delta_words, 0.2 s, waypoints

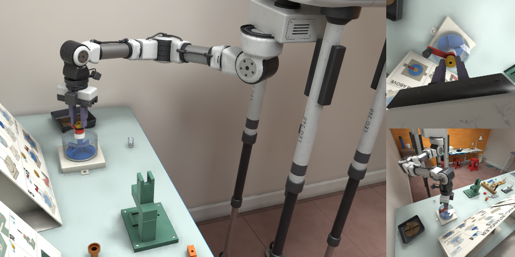R -309 602 1082, -1 100 -1, 96 1 -27, 24. Base. Camera 743, 4 48 88, 100 -8 0

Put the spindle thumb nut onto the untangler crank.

R right 0 open 10 B500500500
